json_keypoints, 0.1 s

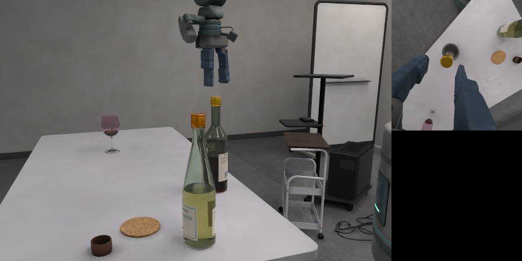R 631 -188 347, 0 0 -100, 28 96 0, 56. Camera 195 731 417, 46 -87 -21, -89 -46 -1
{"arm": {"points": [630.2, -187.9, 467.2, 620.0, -224.8, 347.3, 641.3, -152.1, 347.1]}}

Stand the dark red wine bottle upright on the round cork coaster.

{"arm": {"points": [628.7, -190.2, 451.8, 618.9, -225.7, 331.9, 639.3, -155.8, 331.7]}}
